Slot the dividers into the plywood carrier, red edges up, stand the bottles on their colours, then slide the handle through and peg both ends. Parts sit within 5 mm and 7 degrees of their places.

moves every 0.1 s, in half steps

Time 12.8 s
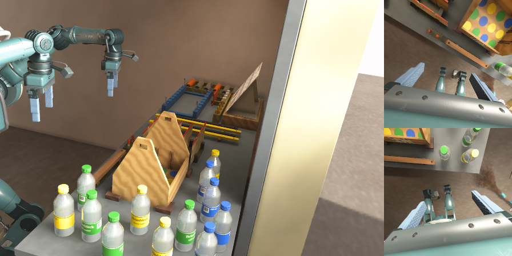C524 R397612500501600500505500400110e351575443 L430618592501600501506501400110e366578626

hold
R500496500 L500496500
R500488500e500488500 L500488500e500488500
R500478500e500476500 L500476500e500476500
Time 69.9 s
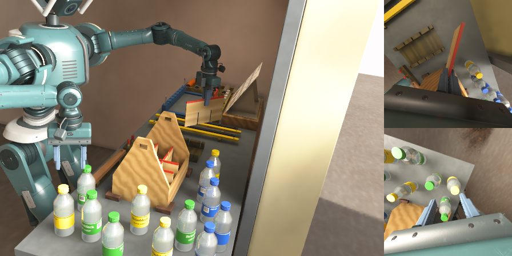C524 R428637466500600500404500473056e357582440 L528621591504600503554500416003e473564644

L492480408501538498500e507488431
L464498418502538496500
L443512429500536496500
L427526445499536497500
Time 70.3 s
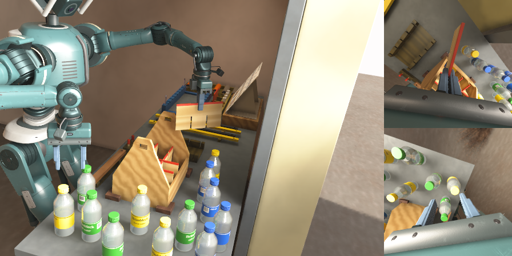C524 R428637466500600500404500473056e357582440 L519621574508600502528500404003e474562634

L419536461500538500500
L416540471500538500500
L416542476500536500500
L416544478499536497500
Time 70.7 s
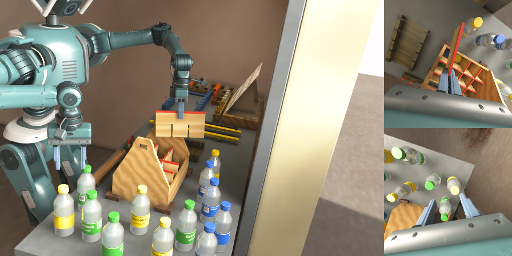C524 R428637466500600500404500473056e357582440 L501630567509600500500500400003e474563637

L420544480499534497500e501504503
L431540481500530500500
L445534484500526500500
L465528488500518500500
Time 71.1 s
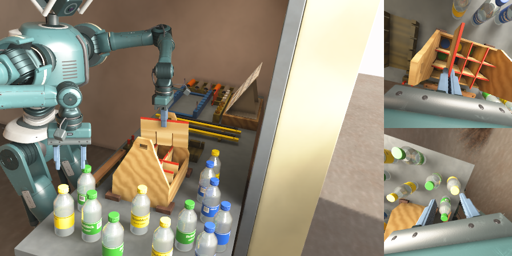C524 R428637466500600500404500473056e357582440 L487639564510599498478500402003e474565636

L481520492500510500500
hold
L498502499
hold
hold
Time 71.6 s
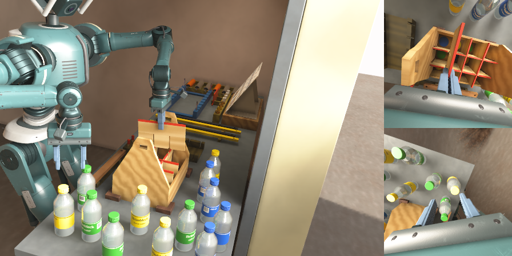C524 R428637466500600500404500473056e357582440 L486641563510599498476500403003e475566635

L499512502
L499522502
L499530502
L500530500500502500500
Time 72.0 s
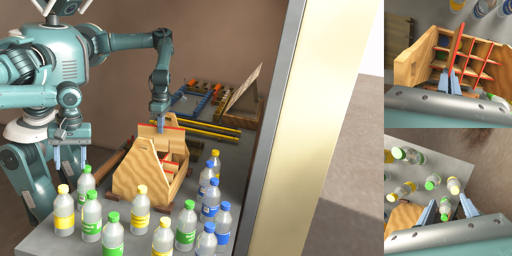C524 R428637466500600500404500473056e357582440 L486646563510599498475500403003e475568635

L501534498
L503538499500500500500
L500532500
L497524501
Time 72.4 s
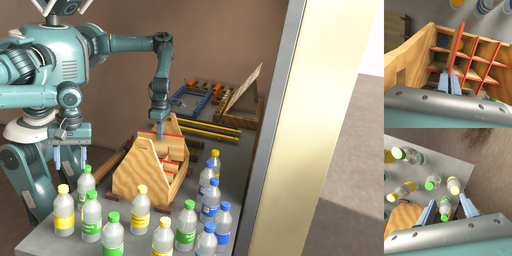C524 R428637466500600500404500473056e357582440 L486652563509600498475500403003e476572634

L495518502
L492516502
L497512501502500505500
L505510498504500514500
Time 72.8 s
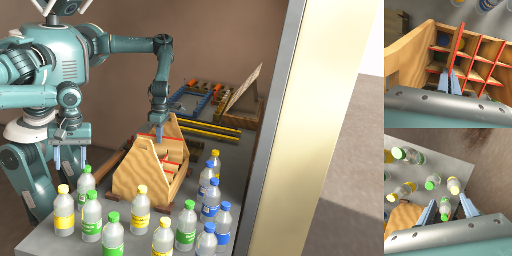C524 R428637466500600500404500473056e357582440 L485656563507600499475500403003e476574634

L508514498504500514500
L508516498502500510500
hold
L503502499
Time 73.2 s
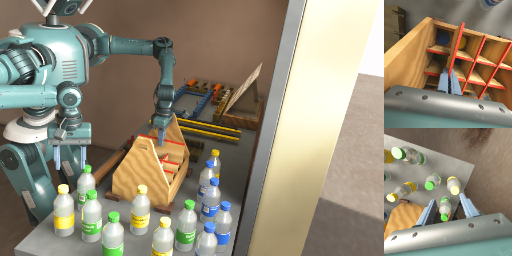C524 R428637466500600500404500473056e357582440 L487658563501600500475500403003e476578632

hold
L500500500
L500502500
L500518500
L500536500
L500552500e501522485
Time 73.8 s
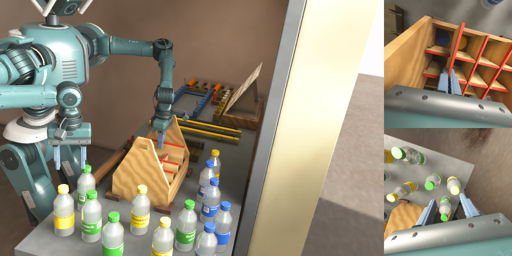C524 R428637466500600500404500473056e357582440 L487662563501600500475500403003e476580631

L500556500
L500544500
L500528500
L500512500
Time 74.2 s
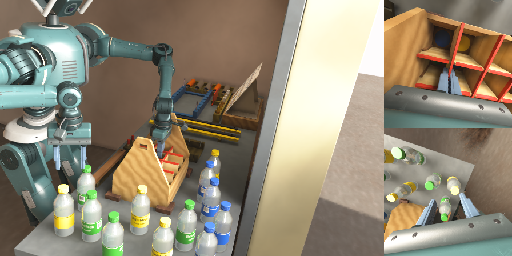C524 R428637466500600500404500473056e357582440 L487672563501600500475500403003e476584629

hold
L500502500
hold
L500502500500500500529
hold
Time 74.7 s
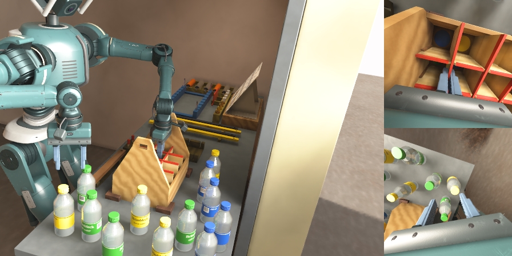C524 R428637466500600500404500473056e357582440 L487672563501600500475500403004e476585629

hold
L500500500
hold
hold
R501500503 L500498500
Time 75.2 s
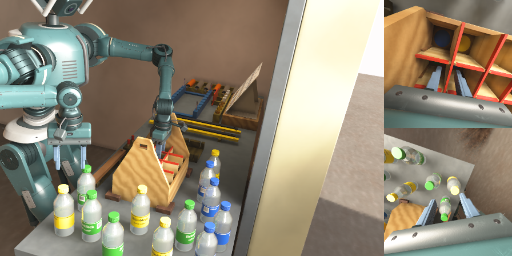C524 R428637466500600500404500473056e357582440 L487672563501600500475500403032e476585629

R501504512 L500484500
R501512528504500502500 L502466501500498500500
R503524554508500502500 L498442499500492500500
R506532578512500502500e544482494 L489422494500484500500
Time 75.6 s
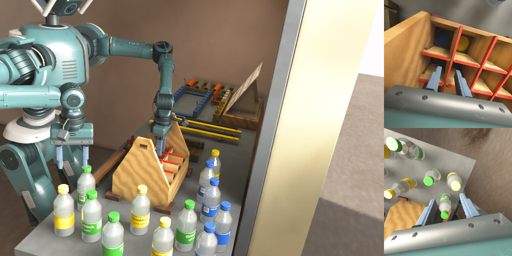C524 R428640472499600503404500473056e361580439 L487665563501600500478500403032e476581630

R508538592514500503500e562482494 L474410486500476500500
R508540595513500505500e573484496 L457412484500470500500
R507536585513500505500e569482498 L447422501500468500500
R505530571512500502500e559488504 L446434533502468501500
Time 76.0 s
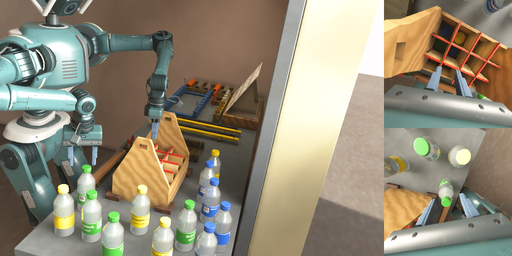C524 R430648491496599512404499473056e375576439 L478647561502600500498500400032e475569632

R503520549509500500500 L460450567499468502500
R502512530504500500500 L475466593499468502500
L488478604502466501500e471478602
L495484608502466501500
